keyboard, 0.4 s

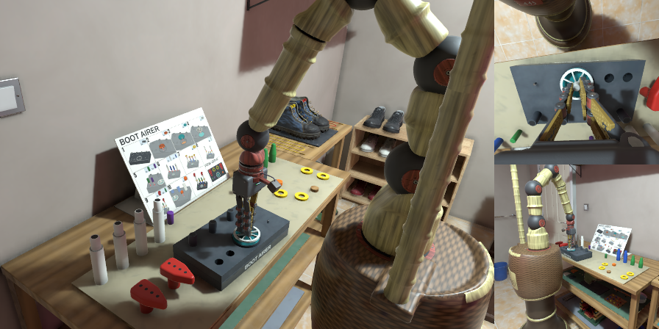R 38 634 860, 1 100 1, -62 1 -78, 14. Camera 741, 3 45 89, 100 -6 0

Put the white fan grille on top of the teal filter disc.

> a1 f5 x7
